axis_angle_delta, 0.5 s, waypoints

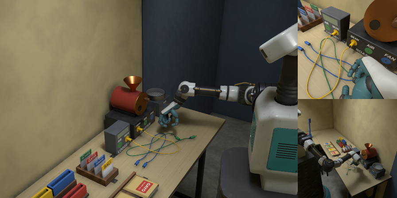R 414 -454 885, -21 47 -86, 97 1 -24, 12, tips 18 28 106, 18 66 108, 6 43 74, -10 40 66, -21 39 59. Base. Camera 224 895 1782, 19 -86 -47, -98 -22 0

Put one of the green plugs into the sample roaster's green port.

position: -2.2 -0.7 -2.2; rotation: 0.08 -0.25 0.97 33.1; gripper: 1.2; thumb: 0.0 0.0 0.0; index: 0.0 0.1 0.0; middle: 0.0 0.1 -0.1; ring: 0.0 0.0 0.0; little: 0.0 0.0 0.0
base: 0.0 0.0 0.1
